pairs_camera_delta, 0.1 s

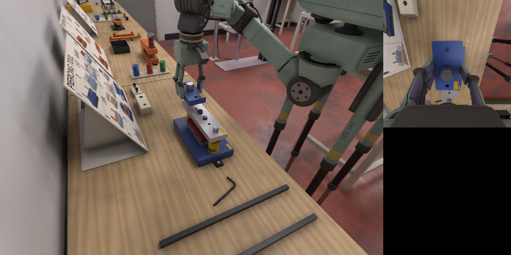R -6 -122 650, -3 77 64, 91 -25 34, 56. Base. Camera 477, 3 -77 -64

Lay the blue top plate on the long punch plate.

position x=+26 y=+27 z=-33 rotation rx=-0.4 ry=+0.2 rz=+0.0 grip=-13 | base forward=+0 left=+0 turn_left=+0.0
